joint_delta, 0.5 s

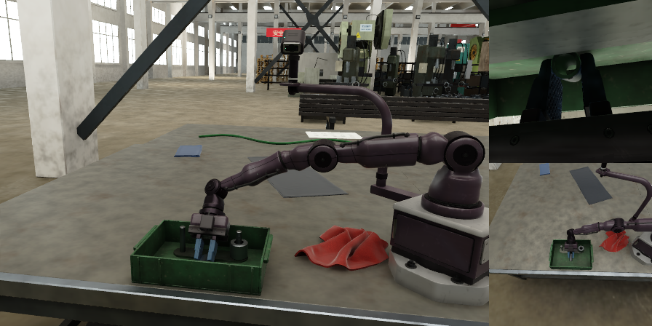R joints 50 91 -4 27 49 73 65, 449 -366 799, 48 46 -75, -71 71 -2, 22. Camera 906 404 1259, -58 -78 -24, -80 59 2

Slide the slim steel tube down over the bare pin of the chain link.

R473376462579445495461478
